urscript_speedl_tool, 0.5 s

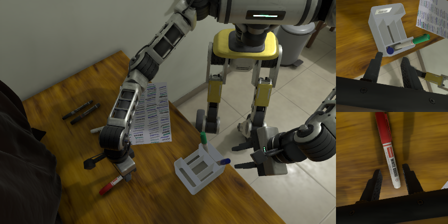R -205 740 258, -8 99 -11, -65 3 76, 40. L 150 604 246, -55 81 20, -5 -26 96, 36. Camera 766, -6 83 56, 100 7 0

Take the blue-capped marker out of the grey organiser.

speedl(in_tool([0.000, 0.000, -0.063, 0.00, 0.00, 0.00]), a=5) # right
rq_move(163) # right
speedl(in_tool([0.000, 0.000, 0.000, 0.00, 0.00, 0.00]), a=5) # left
rq_move(171) # left
